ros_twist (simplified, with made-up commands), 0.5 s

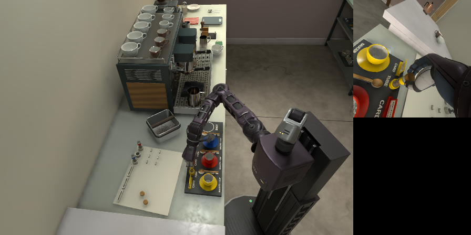R 365 -234 82, 2 0 -100, 63 77 1, 18, tips 12 24 104, 20 54 105, 5 56 105, -8 35 47, -18 35 43. Base. Camera 550 422 1208, -13 -66 -74, -96 28 -8

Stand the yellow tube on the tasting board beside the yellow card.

twist: {linear: {x: -0.001, y: -0.001, z: -0.021}, angular: {x: 0.00, y: 0.00, z: 0.00}}
gripper: {position: 0.004}
thumb: {thumb_x: 0.000, thumb_y: 0.000, thumb_z: 0.000}
index: {index_x: 0.000, index_y: 0.002, index_z: 0.001}
middle: {middle_x: 0.000, middle_y: 0.002, middle_z: 0.002}
ring: {ring_x: 0.000, ring_y: 0.000, ring_z: 0.000}
little: {little_x: 0.000, little_y: 0.000, little_z: 0.000}
cmd_vel: {linear: {x: 0.000, y: 0.000}, angular: {z: 0.000}}
